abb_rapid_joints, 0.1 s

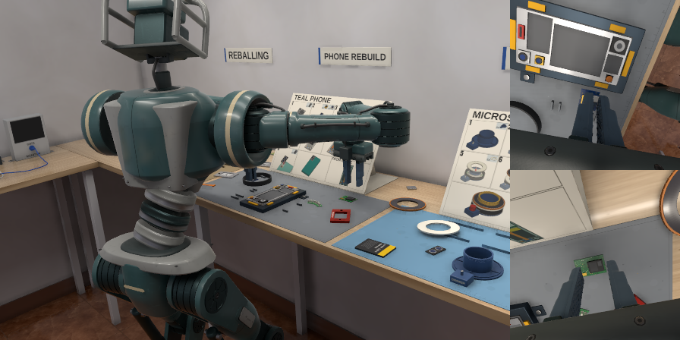R joints 86 71 -91 108 -93 86 -123, 419 -348 879, 0 0 -100, -32 -95 0, 31. L joints 89 5 -91 109 -91 89 -4, 309 -60 905, 0 0 -100, -95 31 0, 7. Torso joints 346. Base. Camera -909 -778 1380, 82 48 -31, 48 -88 -8
T_ROB_R: MoveAbsJ [85.9,70.7,-91.3,108.4,-92.9,85.6,-123.4], vmax, fine, tool0;
T_ROB_R: g_MoveTo 30.8;
T_ROB_L: MoveAbsJ [89.5,4.8,-91.1,108.6,-90.9,89.3,-4.5], vmax, fine, tool0;
T_ROB_L: g_MoveTo 6.8;
Set_torso [346.1];
Set_base [0.0,0.0,0.0];

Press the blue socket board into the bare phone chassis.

T_ROB_L: MoveAbsJ [88.0,-1.1,-92.6,108.5,-92.7,88.2,1.4], vmax, fine, tool0;
T_ROB_L: g_MoveTo 0.0;
